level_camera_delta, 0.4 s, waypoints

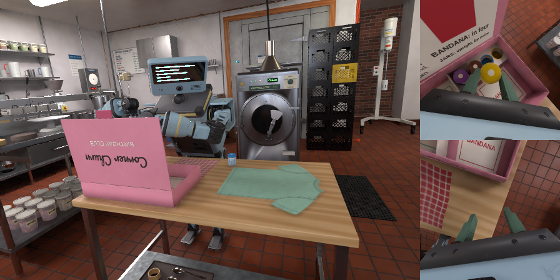R -440 284 1260, 4 98 -20, -98 0 -18, 60. L -411 292 974, -60 77 -22, -35 0 94, 41. Base. Camera 436, -2 24 97, 100 7 0

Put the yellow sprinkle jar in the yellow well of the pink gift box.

R500500500 L397531484500512501491
